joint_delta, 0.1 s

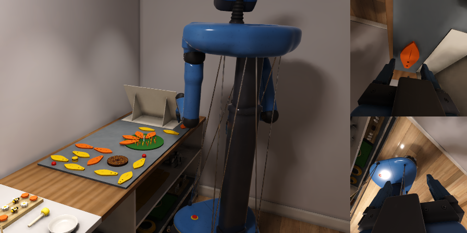R joints 0 -32 128 0 -96 0, 240 -215 768, 0 0 -100, 0 -100 0, 94. L joints -15 -5 110 13 -80 152, 465 60 803, 34 -32 -88, 69 72 0, 70. Torso joints 657. Base. Camera -1365 993 1527, 86 -40 -32, -41 -91 4

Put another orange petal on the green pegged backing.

L501494484499522499500 B500500500
